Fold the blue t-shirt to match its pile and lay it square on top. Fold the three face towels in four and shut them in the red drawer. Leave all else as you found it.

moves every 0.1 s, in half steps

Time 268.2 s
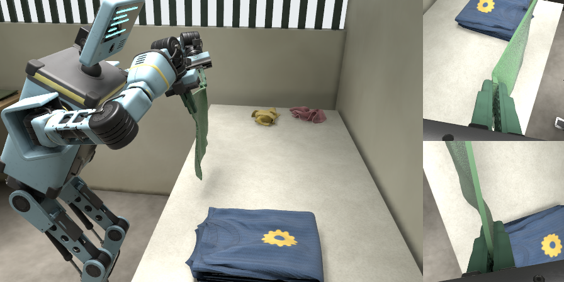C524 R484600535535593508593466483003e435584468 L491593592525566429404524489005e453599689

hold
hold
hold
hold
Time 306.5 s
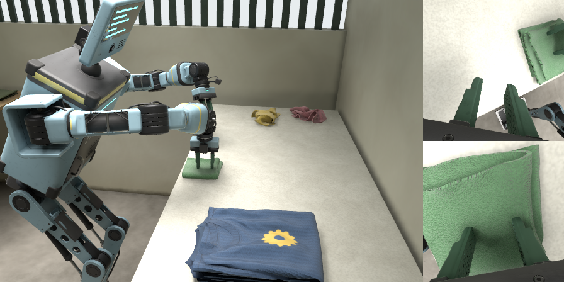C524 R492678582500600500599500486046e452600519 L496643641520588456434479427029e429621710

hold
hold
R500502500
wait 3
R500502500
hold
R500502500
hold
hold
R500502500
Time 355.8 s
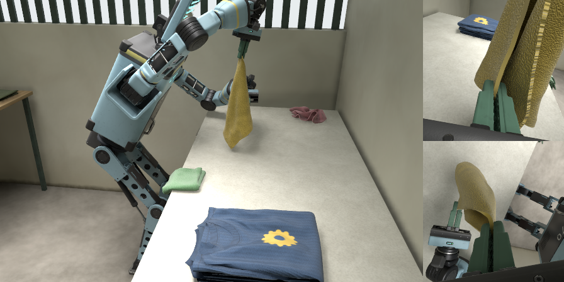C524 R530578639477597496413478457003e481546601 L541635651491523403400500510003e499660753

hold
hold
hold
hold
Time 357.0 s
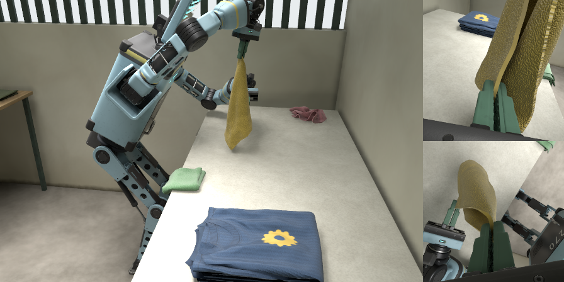C524 R530578639479598496420481443003e480547598 L541635654491525404400500510003e500659755

R498502500502482498500 L500498512
R498502500502480498500 L499496510502500500500
R498502500504480499500 L499496510504498499500
R498502498504478499500 L500494512
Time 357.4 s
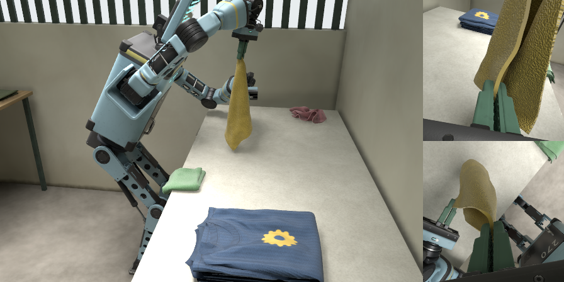C524 R529578639481598495428483432003e481547597 L540634656491528404400501509003e500658757

R498502498504478497500e495498493 L500494514504500499500
R498502500506476497500 L500494514504500499500
R498502500506476497500 L498494514504500499500
R498504500504474497500 L498494516504500499500
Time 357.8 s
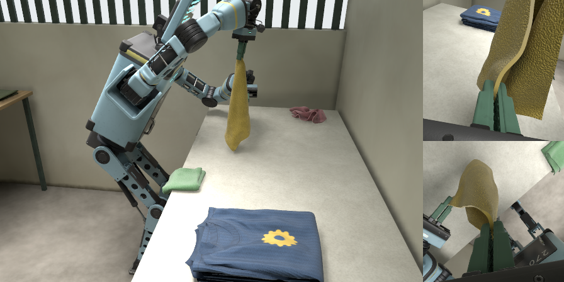C524 R529579639483599496440486422003e480548595 L540633659492530405400501509003e501657759

R498504500504472497500 L498492516504500499500
R496504501506470499500 L498490518506500499500
R496502501506470499500 L496490519506500497500
R496504501506470497500e496500488 L497490521506498497500
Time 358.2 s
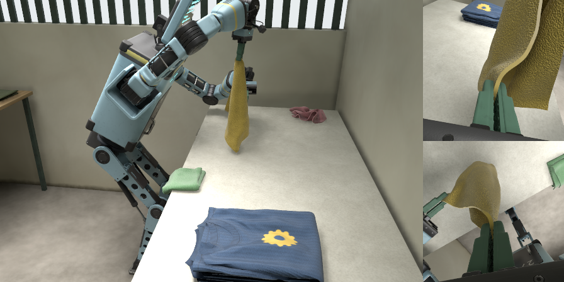C524 R528580639486599496457490410003e480549592 L540631662492534406400501509003e501654762

R496506501506468497500 L499490522506498499500
R496504501503466495500 L497488523508498499500
R496506501501466496500 L497488525510498497500
R496506501497466494500 L500486526510498497500
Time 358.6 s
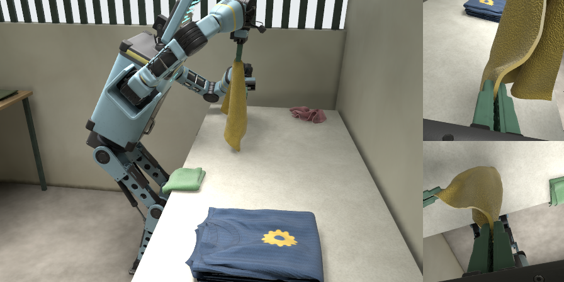C524 R527581639490599496483494402003e480550590 L539628668494540408400503508003e502651766

R494506499495464495500 L498484529512496496500
R494504499495464493500 L496482531514496496500
R494506499495464493500e493496491 L496480533515496494500
R494506499493464493500 L496478533515494494500
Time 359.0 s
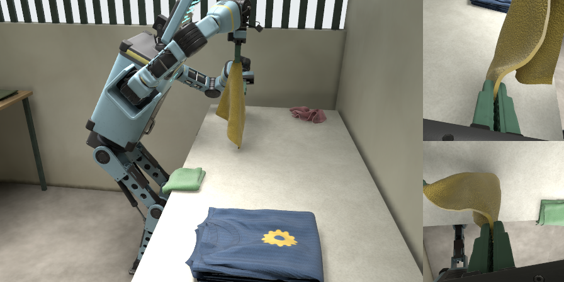C524 R526582639497600491510491401003e479550588 L538625674498549413400505506003e504646771

R494506499493462493500 L497476535514494496500
R494508501495462493500 L497476535514496496500
R494508501495462493500 L496474533513496494500
R494508501495464493500 L494474529515496494500
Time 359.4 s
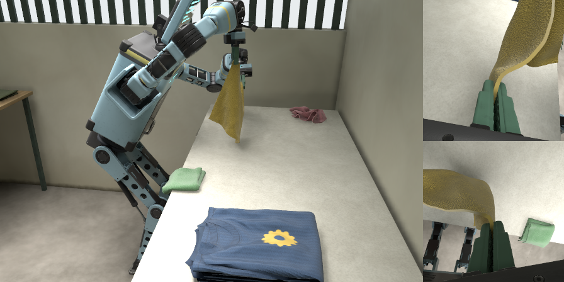C524 R525584639506599487536485408003e478550585 L537619682503557418400508503003e505639775

R494508501495464493500e492500487 L494476529516496496500
R494508501495464493500 L493476525514496496500e508462515
R496508501497464492500 L493476523513496494500
R496508503503466490500 L493476523517496492500
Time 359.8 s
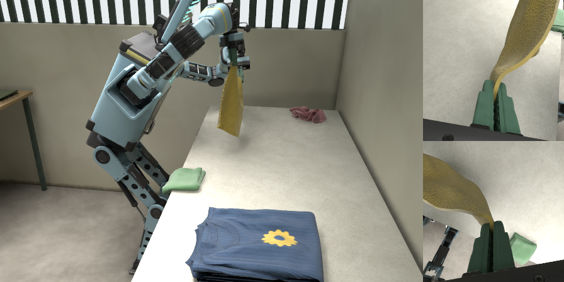C524 R524586639516598487559480422003e477551581 L536614688507566425401512501003e507631778

R498508502509468489500 L495478521519498491500
R496506503511470488500 L494476519517500492500
R496508503511470488500 L494478517517500492500
R496508503509470489500 L492478517517500492500
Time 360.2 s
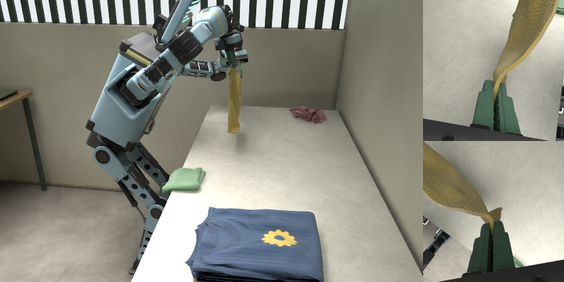C524 R523587639526596498574479436003e476555574 L534609692512574434402518502003e510623778

R496508501509472491500 L492478517517500492500
R498506500509474491500e504536467 L494478517515500492500
R498506500509474491500 L494478515515500492500
R498508498509476491500 L494480513513500492500e506464497
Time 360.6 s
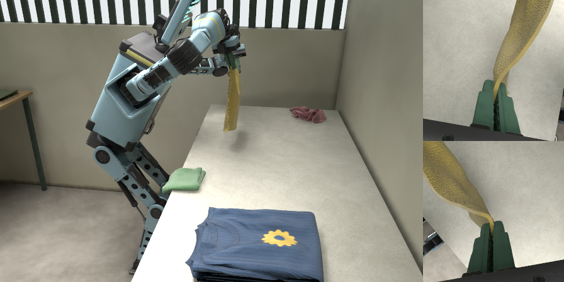C524 R522589640532594510584477450003e475562566 L533604695517581444403523505003e512615778

R496506499507478491500 L493482511513500492500e503462504
R494506501507478493500 L493482511513500494500e501458506
R496506501507478493500 L495482511511500494500e501462504
R498506498507480493500 L497484510511500494500e499466506
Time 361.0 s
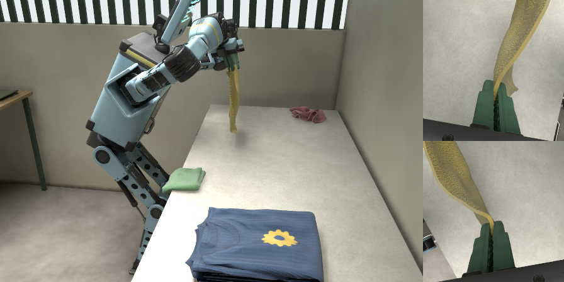C524 R522590640535591521589474463003e474566561 L531600698521585451404527507003e512607779

R498504498505482493500 L495484509511500494500e499466504
R498504498505484493500 L495484509509500495500e497464505
R496504499505484493500 L495484509509500495500e497468505
R496504499505484493500 L495486507509500495500e497472505
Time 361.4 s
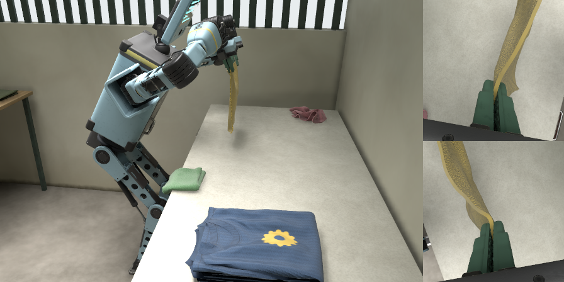C524 R521591639537588529592471472003e472571556 L530598699524587457405530509003e512600780

R496504499505484495500 L495486505509500495500e496470503
R498504498505484495500 L497488506507500495500e496472501
R498504498503486495500 L497488506507500495500e495474505
R498504498503486495500 L497486505508500497500e496472503
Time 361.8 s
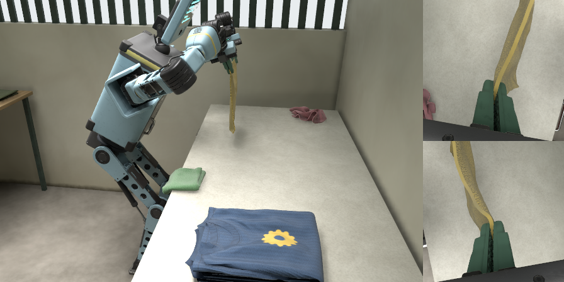C524 R520592639536585537593468483003e470574553 L529595701527589464406533511003e511594780

R498502498503488494500 L497486505508500497500e494470501
R498504498503492495500 L496494503
hold
L500500500500502498500
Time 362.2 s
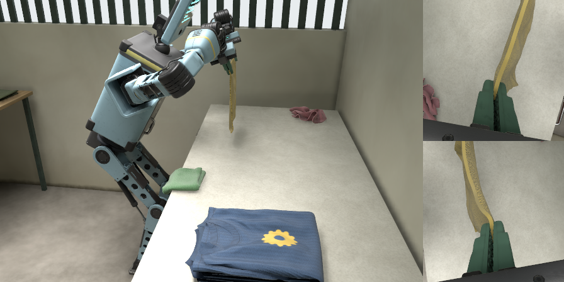C524 R520593638537583541593465487003e469577551 L529593701528590467407534512003e510590780

hold
hold
hold
hold
